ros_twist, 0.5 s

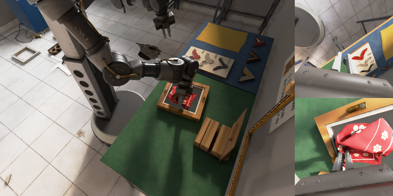R 486 -154 34, 1 -26 -96, 17 95 -26, 8. L 337 227 151, 21 11 -97, 87 44 24, 16. Base. Camera 480 -647 741, -19 55 -81, 96 26 -5

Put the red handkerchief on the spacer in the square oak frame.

right_twist: {linear: {x: 0.000, y: 0.000, z: 0.009}, angular: {x: 0.00, y: 0.00, z: 0.00}}
right_gripper: {position: 0.023}
left_twist: {linear: {x: 0.000, y: 0.000, z: 0.000}, angular: {x: 0.00, y: 0.00, z: 0.00}}
left_gripper: {position: 0.017}
cmd_vel: {linear: {x: 0.000, y: 0.000}, angular: {z: 0.000}}
